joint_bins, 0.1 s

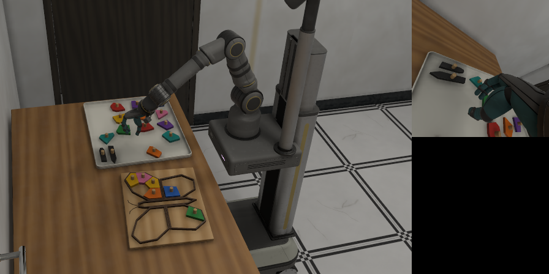R joints -9 15 3 109 -47 42 83, 518 22 880, -1 -2 -100, 78 -63 1, 26, tips 12 20 104, 20 58 105, 6 59 105. Torso joints 446. Base. Camera 794 1642 2053, -27 -76 -59, -96 29 6

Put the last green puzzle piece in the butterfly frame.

136 132 123 123 132 126 123 82 128 128 128 128 128 128 128 128 128 128 128 128 128
